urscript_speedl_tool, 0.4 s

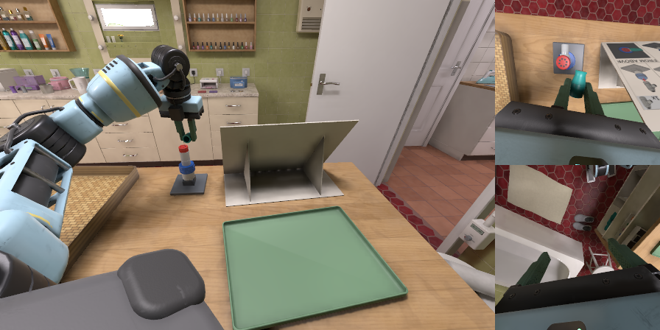R 394 219 -187, 0 100 0, -67 0 74, 110. L -182 254 573, 1 99 17, 99 1 -11, 25. Base. Head 48 32. Camera 473, 0 53 85, 100 0 0

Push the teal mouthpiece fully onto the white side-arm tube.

speedl(in_tool([0.000, 0.000, 0.000, 0.00, 0.00, 0.00]), a=5) # right
rq_move(0) # right
speedl(in_tool([0.167, -0.147, 0.060, 0.04, 0.04, -0.28]), a=5) # left
rq_move(255) # left
set_base([0.000, 0.000, 0.000])
set_head([0.00, 0.00])
